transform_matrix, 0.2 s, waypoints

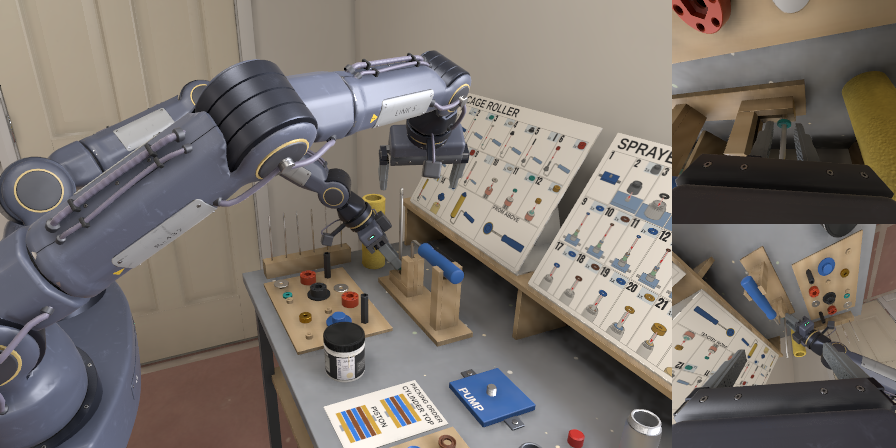R 677 10 1127, 20 54 -82, -94 35 0, 110. L 734 203 870, 57 -16 -81, 27 96 0, 29. Base. Camera 245 -736 1424, 32 86 -40, 93 -36 -3
right matrix: -0.287 -0.936 0.202 0.677 -0.768 0.351 0.536 0.010 -0.573 -0.001 -0.820 1.127; gripper: 0.110
left matrix: -0.776 0.271 0.569 0.734 0.219 0.963 -0.159 0.203 -0.591 0.001 -0.807 0.870; gripper: 0.029
base: 0.000 0.000 0.000

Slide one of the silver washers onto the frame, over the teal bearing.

right matrix: -0.289 -0.935 0.203 0.676 -0.769 0.353 0.532 0.010 -0.570 -0.002 -0.822 1.128
left matrix: -0.783 0.268 0.561 0.692 0.216 0.963 -0.159 0.217 -0.583 -0.003 -0.812 0.889
